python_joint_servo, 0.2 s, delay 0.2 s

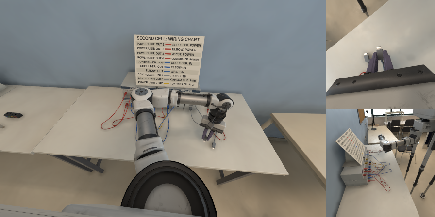R joints -26 87 95 115 -104 -94 111, 548 -205 72, -31 12 -94, 36 93 0, 16. Torso joints 645. Base. Head 5 49. Camera 248 7 633, 66 6 -75, 9 -100 0
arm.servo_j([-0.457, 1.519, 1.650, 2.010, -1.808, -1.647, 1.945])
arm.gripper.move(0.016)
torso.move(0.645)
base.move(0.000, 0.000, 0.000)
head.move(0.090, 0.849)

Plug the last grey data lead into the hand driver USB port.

arm.servo_j([-0.685, 1.573, 1.572, 2.120, -1.922, -1.634, 1.756])
arm.gripper.move(0.000)
torso.move(0.643)
head.move(0.088, 0.849)
